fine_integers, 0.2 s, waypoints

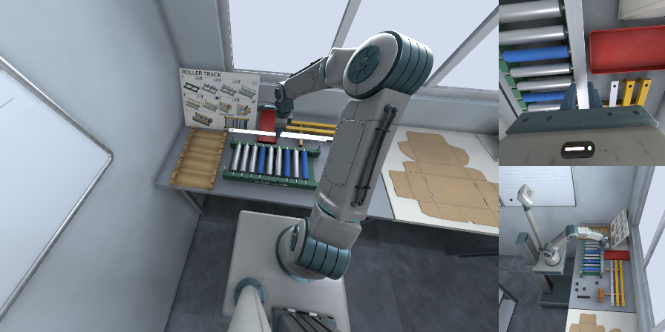R 558 101 132, 0 0 -100, 100 1 0, 21. Base. Camera -8 160 732, 52 7 -85, 14 -99 0
55754,10128,13247,22139,22263,-41,2132,0,0,0

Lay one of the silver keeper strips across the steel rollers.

55480,10087,13154,22141,22263,-38,0,0,-1,3
